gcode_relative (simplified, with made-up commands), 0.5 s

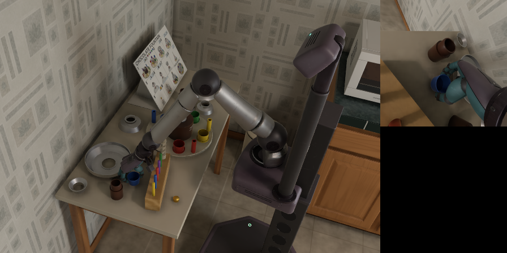R 551 226 32, -4 -22 -97, 76 63 -17, 45, tips 15 16 124, 23 77 125, 6 76 125, -10 40 62, -21 40 56. Base. Camera -116 1192 1398, 30 -68 -67, -89 -46 7

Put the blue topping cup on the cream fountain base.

G91 G1 X-0.2 Y-0.6 Z17.7 A0.0 B0.0 C0.0 S30.9
M100 (ring) 0.1 1.0 -2.9
M100 (little) -0.6 -0.1 -2.4
